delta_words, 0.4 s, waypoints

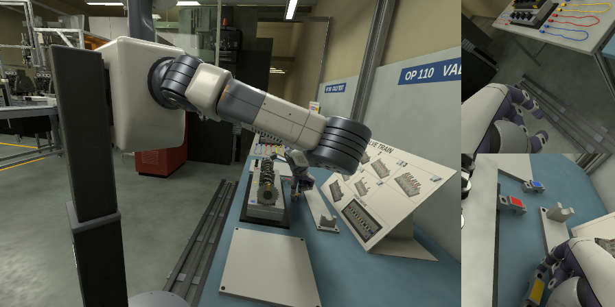R 304 392 795, 0 100 0, 64 -1 77, 38, tips 15 10 124, 15 82 125, 7 44 74, -10 40 66, -21 39 59. L -164 167 1294, 0 100 0, -52 0 -85, 0, tips 16 -48 121, 21 -80 125, 6 -43 74, -10 -40 66, -22 -39 59. Base. Camera 1270, 2 28 96, 100 -7 0

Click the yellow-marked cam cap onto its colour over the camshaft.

R up 17 near 1 ccw 2 close 17t502527496i503475496m500500495r500500495l501500497 L right 0t500500500i500500500m500500500r500500500l500500500 B500500500
